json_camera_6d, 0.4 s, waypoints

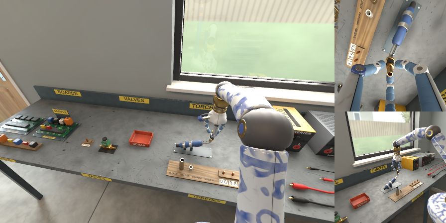R 239 112 748, 0 80 60, 26 -58 77, 26, tips 0 -21 147, 18 10 146, -18 10 146. Base. Camera 710, 0 -80 -60
{"arm": {"position": [0.239, 0.112, 0.748], "rotation": [-0.965, -0.160, 0.208, 0.262, -0.579, 0.772], "gripper": 0.026, "thumb": [0.000, -0.021, 0.147], "index": [0.018, 0.010, 0.146], "middle": [-0.018, 0.010, 0.146]}, "base": [0.000, 0.000, 0.000]}

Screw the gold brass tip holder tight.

{"arm": {"position": [0.239, 0.114, 0.749], "rotation": [-0.827, 0.332, -0.454, -0.562, -0.499, 0.660], "gripper": 0.021, "thumb": [0.000, -0.017, 0.147], "index": [0.015, 0.009, 0.146], "middle": [-0.015, 0.009, 0.146]}, "base": [0.000, 0.000, 0.000]}
